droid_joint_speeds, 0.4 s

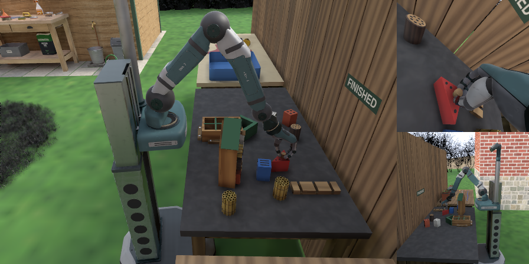R joints 14 33 123 -12 -2, 559 -107 901, -1 -2 -100, 98 -21 0, 13, tips 15 31 124, 21 64 126, 4 53 126. Torso joints 668. Base. Camera 141 -942 1599, 6 83 -55, 100 -9 -3

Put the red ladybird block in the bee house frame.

[-0.03, -0.11, 0.04, 0.07, -0.01, 1.00, 0.002, 0.014, -0.002, -0.001, -0.010, -0.002, 0.000, 0.004, 0.000, 0.000, 0.000, 0.000, 0.000]
